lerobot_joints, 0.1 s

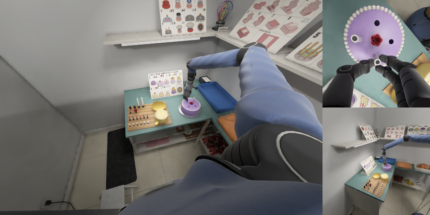R joints 93 58 -124 69 -66 18 -12, 749 -692 143, -11 8 -99, -40 91 12, 4, tips 0 -15 177, 15 16 179, -15 8 176. Torso joints 914. Base. Camera 128 -49 909, 60 -32 -73, -48 -88 0
{"j1.pos": 93.4, "j2.pos": 58.0, "j3.pos": -124.2, "j4.pos": 69.0, "j5.pos": -65.9, "j6.pos": 18.0, "j7.pos": -11.5, "grip.pos": 3, "thumb_x.pos": 0.0, "thumb_y.pos": -14.7, "thumb_z.pos": 177.1, "index_x.pos": 15.2, "index_y.pos": 16.2, "index_z.pos": 178.9, "middle_x.pos": -15.2, "middle_y.pos": 7.7, "middle_z.pos": 176.4, "t1.pos": 913.7, "forward.pos": 0.0, "left.pos": 0.0, "turn_left.pos": 0.0}

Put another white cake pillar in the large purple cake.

{"j1.pos": 93.5, "j2.pos": 58.0, "j3.pos": -124.2, "j4.pos": 69.1, "j5.pos": -66.0, "j6.pos": 18.0, "j7.pos": -11.5, "grip.pos": 6, "thumb_x.pos": 0.0, "thumb_y.pos": -17.7, "thumb_z.pos": 177.1, "index_x.pos": 15.2, "index_y.pos": 19.2, "index_z.pos": 178.9, "middle_x.pos": -15.2, "middle_y.pos": 10.7, "middle_z.pos": 176.4, "t1.pos": 913.7, "forward.pos": 0.0, "left.pos": 0.0, "turn_left.pos": 0.0}
